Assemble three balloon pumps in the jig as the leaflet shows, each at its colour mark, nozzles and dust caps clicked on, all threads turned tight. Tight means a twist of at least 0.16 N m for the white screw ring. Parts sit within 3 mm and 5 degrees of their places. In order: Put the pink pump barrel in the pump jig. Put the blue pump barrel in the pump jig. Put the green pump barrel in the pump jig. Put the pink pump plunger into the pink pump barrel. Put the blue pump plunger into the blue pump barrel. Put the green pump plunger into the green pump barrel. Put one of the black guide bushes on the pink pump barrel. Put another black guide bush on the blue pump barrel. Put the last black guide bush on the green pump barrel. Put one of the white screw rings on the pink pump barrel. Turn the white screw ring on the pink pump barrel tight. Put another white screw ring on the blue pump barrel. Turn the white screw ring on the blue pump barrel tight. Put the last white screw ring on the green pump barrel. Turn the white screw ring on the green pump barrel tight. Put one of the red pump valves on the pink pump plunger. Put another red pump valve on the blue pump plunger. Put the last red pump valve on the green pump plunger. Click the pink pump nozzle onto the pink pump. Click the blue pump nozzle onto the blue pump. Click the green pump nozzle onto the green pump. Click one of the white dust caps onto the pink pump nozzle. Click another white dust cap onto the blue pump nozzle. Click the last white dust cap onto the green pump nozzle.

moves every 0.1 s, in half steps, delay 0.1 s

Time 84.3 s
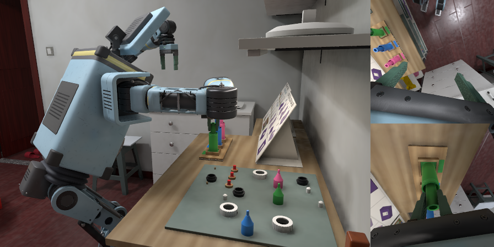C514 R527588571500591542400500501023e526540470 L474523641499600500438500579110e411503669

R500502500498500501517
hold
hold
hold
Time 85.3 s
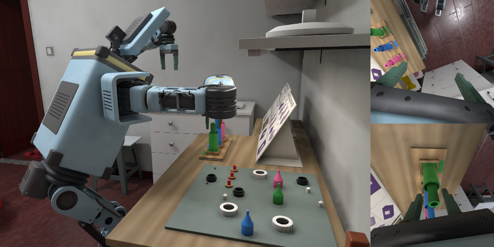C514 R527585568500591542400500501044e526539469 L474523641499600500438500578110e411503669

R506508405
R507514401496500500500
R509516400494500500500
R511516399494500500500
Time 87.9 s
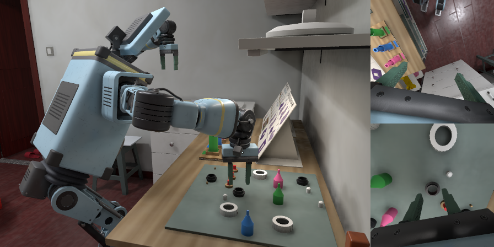C514 R541608470501600501400501501044e479536426 L474523641499600500438500578110e411503669

R498534501
R500526500
R500514500
R500504500
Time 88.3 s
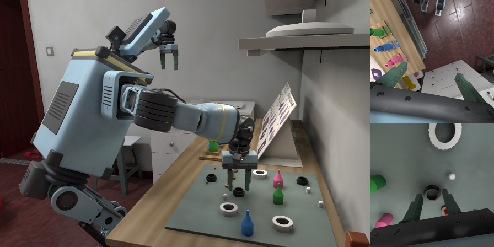C514 R541614470501600501400501501044e481536427 L474523641499600500438500579110e411503669

hold
R500500500500500500460
R500500500501500502460
R500500500500500500460
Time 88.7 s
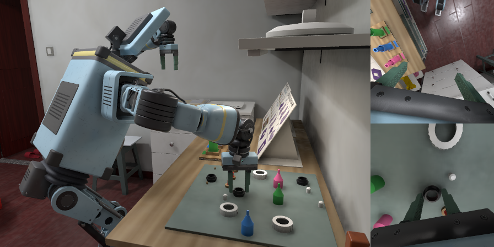C514 R541615470501600501400501501035e481536427 L474523641499600500438500578110e411503669

R500500500500500500469
hold
hold
R501472504
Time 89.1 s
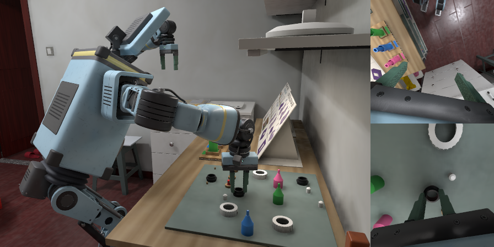C514 R541615470500600501400500501030e481536427 L474523641499600500438500578110e411503669

R501444513e490502495
R500428534e505506502
R501426559e525504510
R501440581e546506519
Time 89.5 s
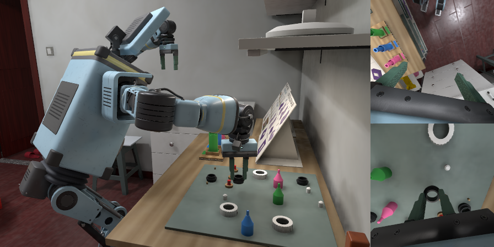C514 R541603475501600501400501501030e480536427 L474523641499600500438500579110e411503669

R502456595
R505468601
R503474604
R502476604
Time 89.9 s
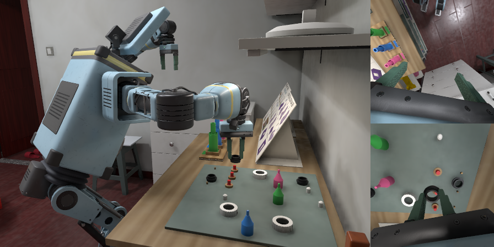C514 R542593496500600501400500501030e492537433 L474523641499600500438500578110e411503669

R503476604
R503476604
R503476604
R503476604
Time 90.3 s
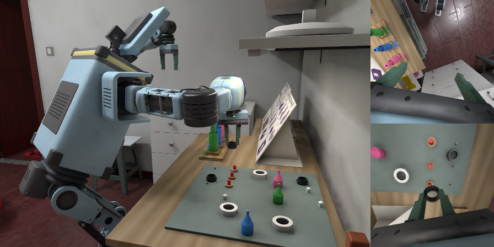C514 R542588518500600501400500501030e509538445 L474523641499600500438500578110e411503669

R502476604
R502476604e560492588
R503476604
R503476604
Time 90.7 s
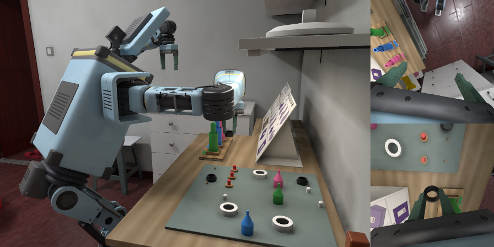C514 R542583541500600501400500501030e523538464 L474523641499600500438499578110e411503669

R502478604
R502480604
R502480606
R502480606e517484601
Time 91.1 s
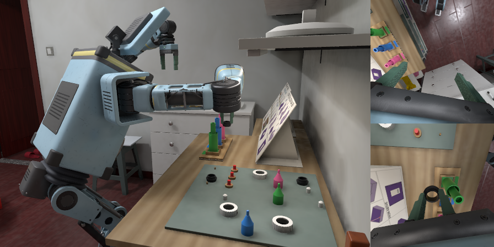C514 R542578564500600501400500501030e532537485 L474523641499600500438500578110e411503669

R502482604e511484605
R500484605e503484602
R500484605
R502484604
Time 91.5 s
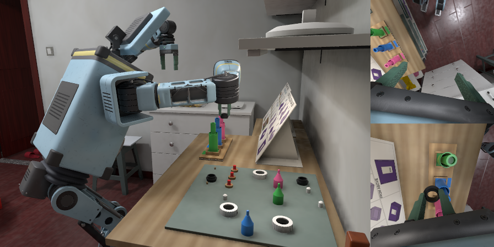C514 R541574587500600501400500501030e534534508 L474523641499600500438499578110e411503669

R502488606
R502494606
R500500601
R501512575
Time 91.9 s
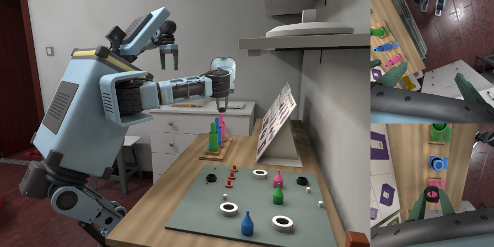C514 R541572610499600500400499501030e529531532 L474523641499600500438500578110e411503669

R503522546
R502518521
hold
R502500499
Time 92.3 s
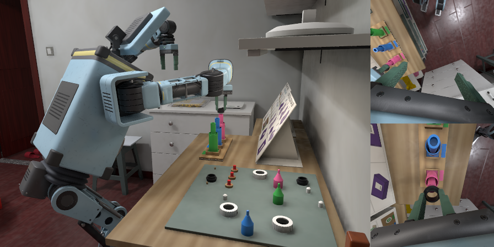C514 R541575619500600501400500501030e524532544 L474523641499600500438500578110e411503669

R502500499
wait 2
R499504496
R500506494
R500508494
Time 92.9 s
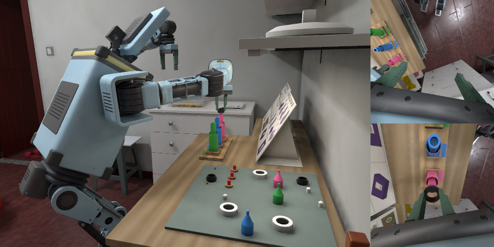C514 R541575619500600501400500501030e524533544 L474523641499600500438500579110e411503669

R500508494
R499508496
R499508498
R500510500e500498496
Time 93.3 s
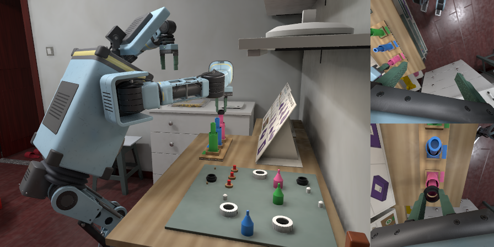C514 R541577617500600501400500501030e525534542 L474523641499600500438500579110e411503669

R500510500
R500510500
R500512500
R502510499
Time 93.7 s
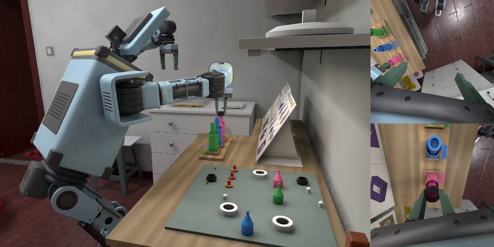C514 R541579617500600501400500501030e525534542 L474523641499600500438500579110e411503669

R500510500
R500510500
R500510500
R500510500
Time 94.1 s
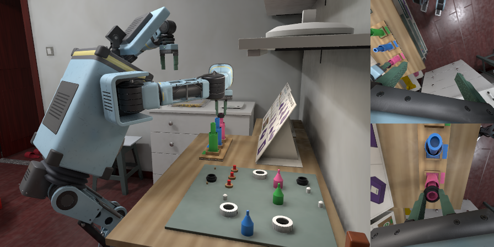C514 R541581617500600501400500501030e525535542 L474523641499600500438500578110e411503669

R500512500
R500510500
R500510500
R500510500
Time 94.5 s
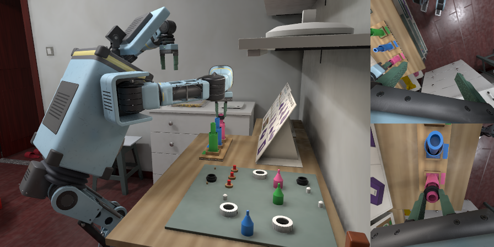C514 R541583617500600501400500501030e525536542 L474523641499600500438500578110e411503669

R500510500
R500510500
R500510500
R500510500
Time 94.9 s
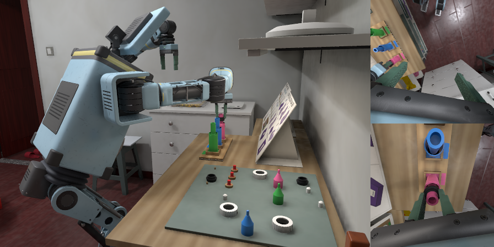C514 R541586618500600501400500501030e525538541 L474523641499600500438500578110e411503669

R500510500
hold
R500502500
hold
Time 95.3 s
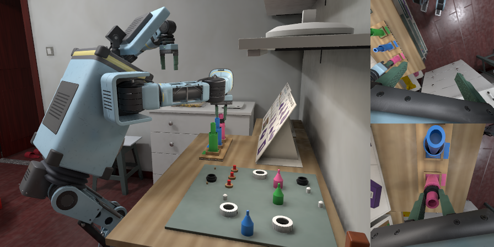C514 R541588617500600501400500501030e525539541 L474523641499600500438500578110e411503669

hold
R499502498
R497504499
R497504499
R500504500
R500506500
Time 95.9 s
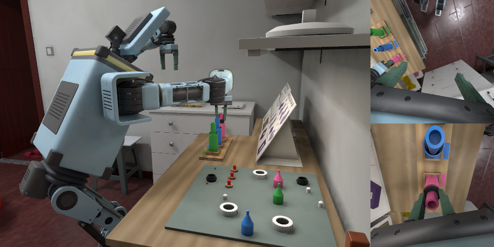C514 R540588617500600501400500501030e526539541 L474523641499600500438500578110e411503669

R500508500
R500500500
hold
hold
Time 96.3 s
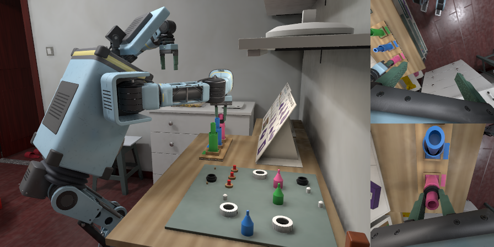C514 R540588617500600501400500501030e526539541 L474523641499600500438500579110e411503669

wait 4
R501498502
hold
hold
R500502500
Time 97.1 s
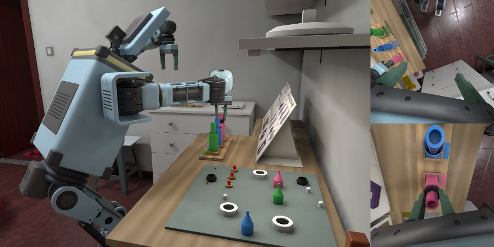C514 R540588617500600501400500501030e526539541 L474523641499600500438500578110e411503669

R500504500
R500506500
R502506499
R500500500
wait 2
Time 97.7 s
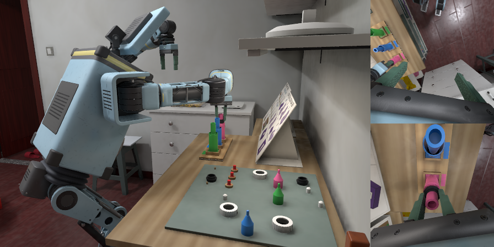C514 R540588617500600501400500501030e526539541 L474523641499600500438500579110e411503669

hold
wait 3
R502498499
hold
hold
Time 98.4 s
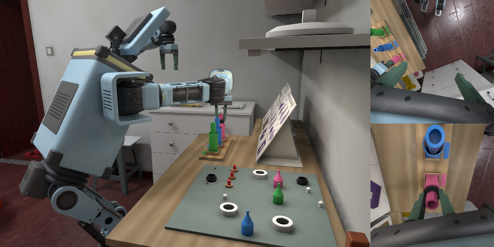C514 R541588617500600501400500501030e526539541 L474523641499600500438500578110e411503669

R499502498
R499504498
R500504500
R500504500
R500506500
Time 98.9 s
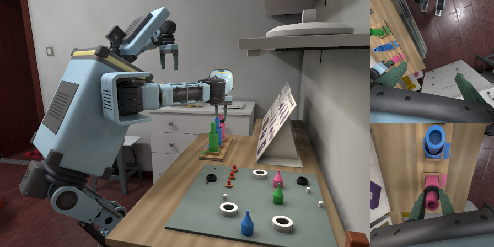C514 R541589617500600501400500501030e526539541 L474523641499600500438500579110e411503669

R500508500
R500510500
R500508500
hold
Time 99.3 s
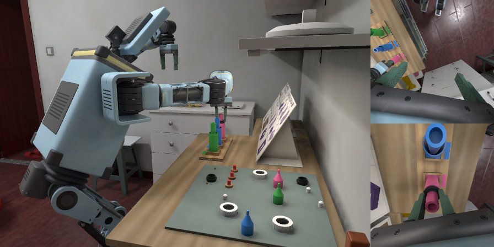C514 R541590617500600501400500501030e526540541 L474523641499600500438500578110e411503669

R500500500
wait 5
R500500500500500500516
hold
hold
hold
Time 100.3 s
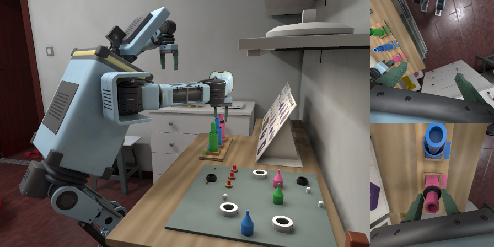C514 R541590617500600501400500501046e526540541 L474523641499600500438500578110e411503669

hold
hold
R501474497
R504448488
R510440466
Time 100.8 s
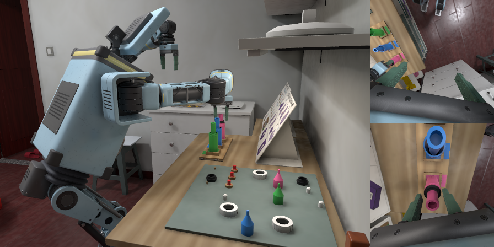C514 R541587617500600501400500501046e526539541 L474523641499600500438500578110e411503669

R520452441
R529474420
R533494408e525498409
R533510402e521504404
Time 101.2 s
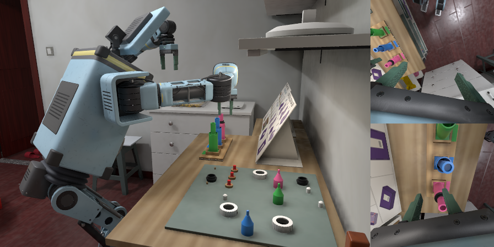C514 R546578603500600501400500501046e530536530 L474523641499600500438500579110e411503669

R533514402498500501497e514508409
R533516402e508510409
R533516402
R533516402
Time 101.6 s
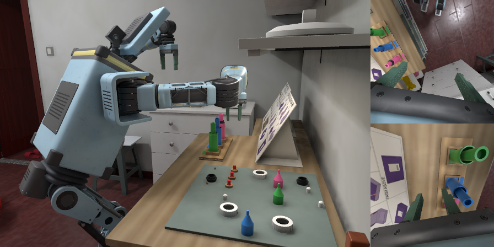C514 R553581582500600501400500501043e534537510 L474523641499600500438500579110e411503669

R534516403
R534514403
R534514403
R535514403e483502427
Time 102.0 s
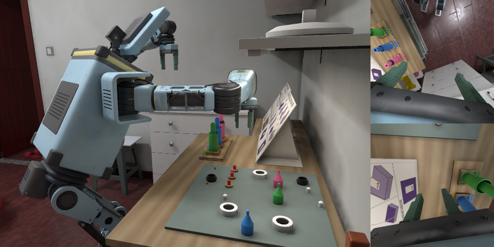C514 R561585561500600501400500501043e533540491 L474523641499600500438500579110e411503669

R537514402e480496431
R537514402
R539512406
R543512406
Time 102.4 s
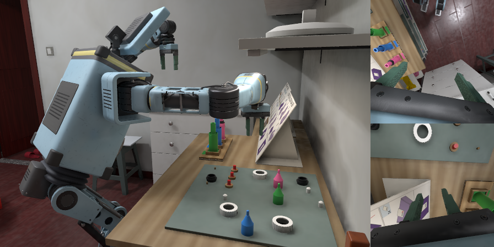C514 R570588539500600501400500501043e529540476 L474523641499600500438500579110e411503669

R545512406
R548514407
R551514410
R552516413
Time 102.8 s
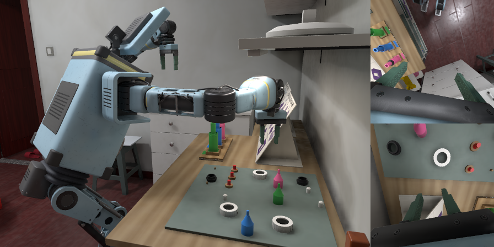C514 R580590519500600501400500501043e525541466 L474523641499600500438500579110e411503669

R555516415e495496491
R558518416
R558522418
R553540426
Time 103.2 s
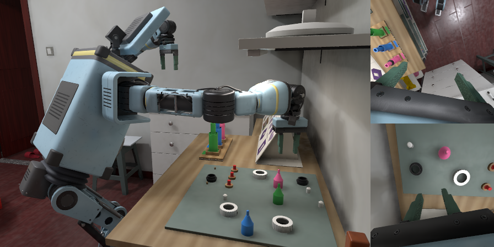C514 R593594501500600501400500501043e524541465 L474523641499600500438500579110e411503669

R547552437
R530556461
R514550482
R505530496
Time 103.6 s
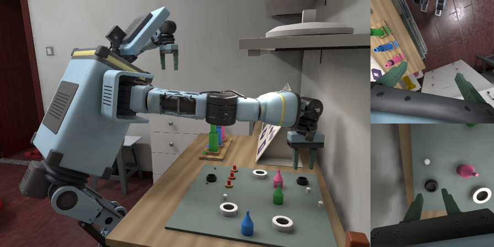C514 R601605490500600501400500501043e526544470 L474523641499600500438500579110e411503669

hold
hold
hold
R500516500
R497532499
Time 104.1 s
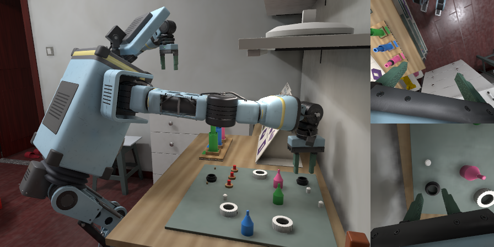C514 R601607489500600501400500501043e526546471 L474523641499600500438500578110e411503669

R497536499
R498528501
hold
R501504502
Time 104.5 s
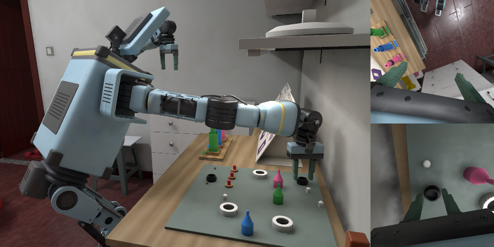C514 R601614489500600501400500501043e526548471 L474523641499600500438500578110e411503669

hold
R500500500500500500460
R499500498500500500460
R499500498500500500462
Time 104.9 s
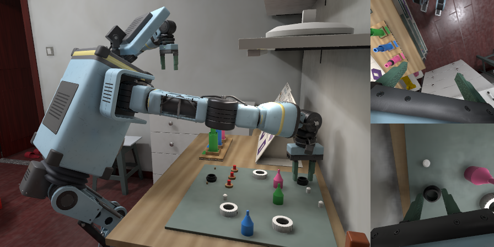C514 R601615489500600501400500501038e526549472 L474523641499600500438500578110e411503669

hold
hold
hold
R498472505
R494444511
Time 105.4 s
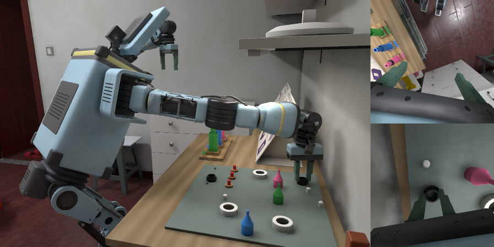C514 R601614489500600501400500501030e526549471 L474523641499600500438500578110e411503669

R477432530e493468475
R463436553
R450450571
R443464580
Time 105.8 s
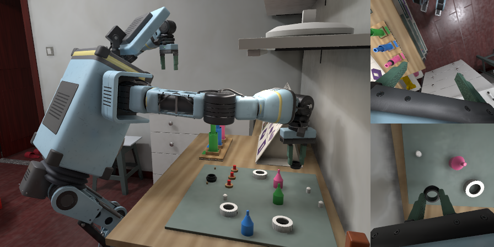C514 R595600498501600501400501501031e524543466 L474523641499600500438500578110e411503669

R441474585
R441476585
R441478587
R441478587e508494514
